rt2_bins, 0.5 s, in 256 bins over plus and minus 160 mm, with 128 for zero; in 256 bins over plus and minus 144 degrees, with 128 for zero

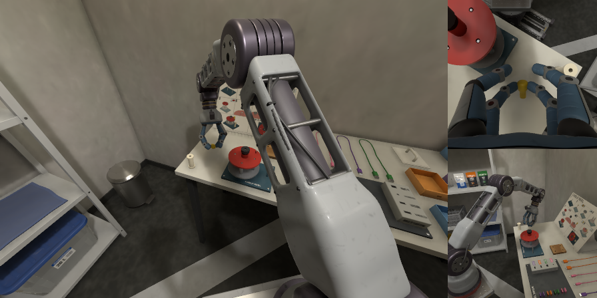R 872 123 94, -47 -1 -89, -3 100 1, 32, tips 18 -24 146, 18 24 147, -18 15 149, -18 -15 149. Base. Head -10 39. Camera 321 175 514, 77 -14 -63, -17 -98 0

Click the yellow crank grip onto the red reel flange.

0 113 99 156 128 144 104 189 128 128 128 128 128 128 128 128 128 128 128 128 128 128 128 128 128
